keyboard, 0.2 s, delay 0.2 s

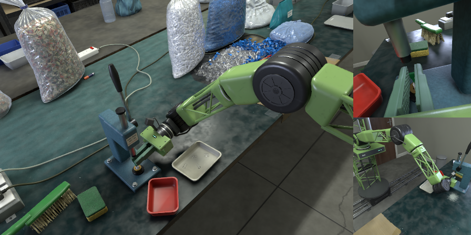R -213 684 582, -70 19 -68, -70 0 72, 10. Base. Camera 753, -6 65 76, 100 10 0

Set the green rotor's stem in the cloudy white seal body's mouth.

> f3 x10
